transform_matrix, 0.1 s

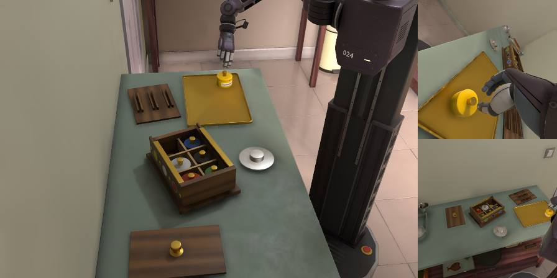R 120 -511 103, 14 -13 -98, 70 72 0, 22, tips 13 22 104, 20 57 106, 5 57 105, -9 34 56, -18 32 50. Base. Camera 1314 406 914, -60 -50 -62, -65 76 1
matrix: -0.705 0.695 0.139 0.120 0.682 0.719 -0.134 -0.511 -0.193 0.000 -0.981 0.103; gripper: 0.022; thumb: 0.013 0.022 0.104; index: 0.020 0.057 0.106; middle: 0.005 0.057 0.105; ring: -0.009 0.034 0.056; little: -0.018 0.032 0.050
base: 0.000 0.000 0.000

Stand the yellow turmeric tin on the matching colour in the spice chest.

matrix: -0.705 0.695 0.138 0.123 0.682 0.719 -0.134 -0.510 -0.192 0.000 -0.981 0.104; little: -0.018 0.032 0.051
